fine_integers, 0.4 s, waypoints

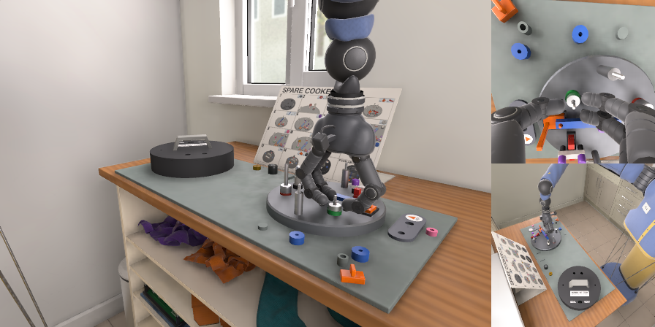R 754 -303 45, 6 7 -100, -28 96 5, 24, tips 0 -24 159, 15 22 160, -15 22 160. Base. Camera 362 -701 278, 43 86 -27, 89 -45 -1
75445,-30287,4489,-4250,30464,874,2380,0,-2420,15906,1517,2233,16036,-1517,2188,15973,0,0,0

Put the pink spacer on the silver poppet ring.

75931,-30763,7983,-2914,30590,844,2388,0,-2406,15910,1517,2213,16044,-1517,2211,15966,-3,-2,-2
